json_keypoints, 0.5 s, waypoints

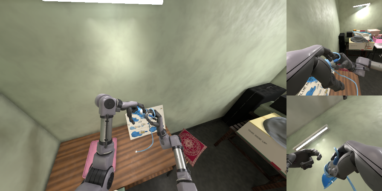R 662 19 511, 27 91 31, 65 -42 64, 26, tips 15 26 125, 22 65 126, 5 69 127, -12 43 56, -28 40 51. L 600 72 563, -19 -47 -86, -80 58 -14, 80, tips 15 1 124, 25 -94 125, 5 -94 125, -11 -40 66, -27 -37 59. Base. Head 6 40. Camera 245 9 1028, 76 8 -64, 10 -99 0
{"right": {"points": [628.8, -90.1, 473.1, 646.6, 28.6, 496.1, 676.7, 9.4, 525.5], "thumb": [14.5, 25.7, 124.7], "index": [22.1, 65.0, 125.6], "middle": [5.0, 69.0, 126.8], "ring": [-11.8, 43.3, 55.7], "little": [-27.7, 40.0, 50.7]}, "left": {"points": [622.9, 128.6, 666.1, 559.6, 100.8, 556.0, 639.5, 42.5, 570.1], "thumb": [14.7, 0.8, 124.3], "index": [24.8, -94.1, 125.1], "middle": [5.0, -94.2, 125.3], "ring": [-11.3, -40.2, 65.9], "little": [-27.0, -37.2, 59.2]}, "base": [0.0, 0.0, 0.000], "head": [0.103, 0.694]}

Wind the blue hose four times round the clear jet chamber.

{"right": {"points": [628.7, -90.3, 473.2, 651.8, 25.1, 501.1, 671.9, 12.2, 520.8], "thumb": [16.9, 52.6, 116.4], "index": [21.1, 50.7, 121.1], "middle": [5.0, 51.8, 120.6], "ring": [-11.6, 43.3, 55.6], "little": [-27.4, 39.7, 51.4]}, "left": {"points": [692.8, 119.5, 693.3, 645.5, 107.1, 572.8, 732.1, 58.8, 585.3], "thumb": [14.8, 0.5, 124.3], "index": [24.8, -94.3, 125.0], "middle": [5.0, -94.3, 125.3], "ring": [-11.5, -40.3, 65.8], "little": [-27.4, -37.7, 58.7]}, "base": [0.1, 0.1, 0.000], "head": [0.101, 0.694]}
